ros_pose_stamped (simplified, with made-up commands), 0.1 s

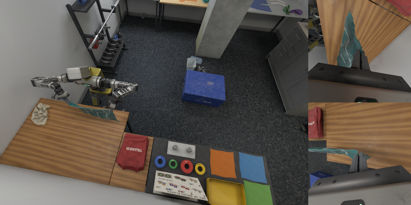R 357 -97 1141, 37 34 -87, 25 -93 -26, 3. L 357 359 1140, 38 -33 -86, 93 14 35, 3. Base. Camera 859 855 2361, -48 -6 -87, -17 98 2
right_pose: {position: {x: 0.3568, y: -0.0972, z: 1.1410}, orientation: {x: -0.961, y: -0.098, z: -0.207, w: 0.156}}
right_gripper: {position: 0.0025}
left_pose: {position: {x: 0.3566, y: 0.3587, z: 1.1400}, orientation: {x: 0.656, y: 0.709, z: 0.006, w: 0.260}}
left_gripper: {position: 0.0027}
base: {forward: 0.0000, left: 0.0000, turn_left: 0.000}

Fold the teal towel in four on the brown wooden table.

right_pose: {position: {x: 0.3597, y: -0.0985, z: 1.1351}, orientation: {x: -0.954, y: -0.161, z: -0.211, w: 0.135}}
right_gripper: {position: 0.0008}
left_pose: {position: {x: 0.3601, y: 0.3592, z: 1.1351}, orientation: {x: 0.659, y: 0.708, z: 0.008, w: 0.254}}
left_gripper: {position: 0.0000}
base: {forward: -0.0001, left: 0.0000, turn_left: 0.000}
